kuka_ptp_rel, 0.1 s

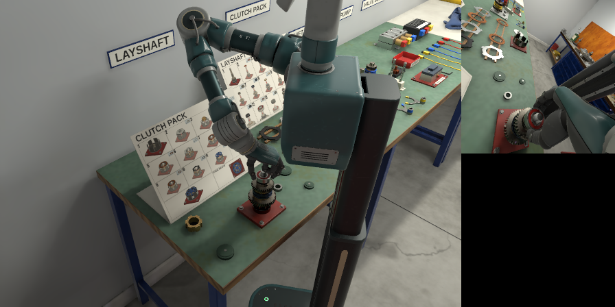R joints 101 12 -126 136 -65 60 78, 162 -49 155, 0 0 -100, -91 -42 0, 41, tips 15 18 124, 24 74 126, 6 74 125, -10 43 56, -22 42 51. Torso joints 827. Base. Camera 76 824 930, 16 -77 -62, -98 -20 -1

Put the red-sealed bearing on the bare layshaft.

GRIP(42.8)
SET_index({index_x -0.1, index_y 1.0, index_z -0.1})
